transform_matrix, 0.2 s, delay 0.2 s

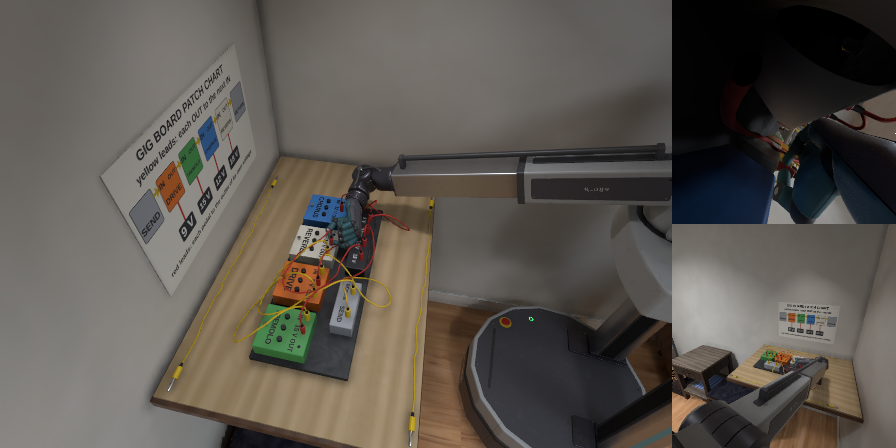R 823 161 81, 62 74 -24, -78 63 -7, 0, tips 16 37 105, 19 57 103, 7 32 70, -8 28 64, -17 31 56. Base. Camera 548 820 902, 25 -64 -72, -94 -35 -1
matrix: -0.103 -0.776 0.623 0.823 -0.232 0.628 0.743 0.161 -0.967 -0.068 -0.245 0.081; gripper: 0.000; thumb: 0.016 0.037 0.105; index: 0.019 0.057 0.103; middle: 0.007 0.032 0.070; ring: -0.008 0.028 0.064; little: -0.017 0.031 0.056
base: 0.000 0.000 0.000

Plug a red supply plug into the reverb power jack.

matrix: -0.104 -0.776 0.622 0.823 -0.235 0.627 0.743 0.161 -0.967 -0.069 -0.247 0.073; thumb: 0.020 0.056 0.091; index: 0.023 0.040 0.090; ring: -0.008 0.029 0.063; little: -0.016 0.031 0.058
